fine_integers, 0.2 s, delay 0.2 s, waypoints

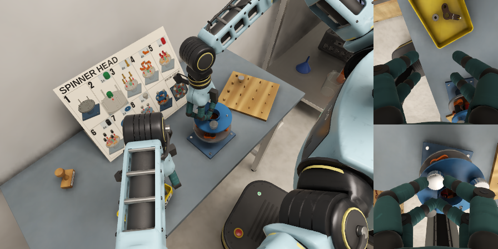R 414 37 159, -9 0 -100, -1 -100 0, 16, tips 17 -16 129, 19 16 130, -19 5 127, -19 -4 127. L 386 275 174, 0 0 -100, 91 -42 0, 46, tips 19 31 131, 19 -31 131, -19 -32 131, -19 31 131. Base. Camera 184 406 739, 36 -44 -82, -82 -57 -5
41393,3656,15927,31356,-96,-1369,1647,1741,-1636,12911,1857,1630,13009,-1857,464,12729,-1857,-394,12732,38618,27543,17447,26424,16920,6,4604,1913,3078,13085,1857,-3146,13114,-1857,-3162,13117,-1857,3146,13127,0,0,0

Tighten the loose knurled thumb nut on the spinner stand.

41361,3685,15982,31352,-151,-1388,1998,1740,-1989,12934,1857,1954,13015,-1857,801,12745,-1857,-732,12749,38586,27451,17489,26424,16921,17,4647,1911,3063,13041,1857,-3163,13111,-1857,-3193,13073,-1857,3195,13136,-8,5,0
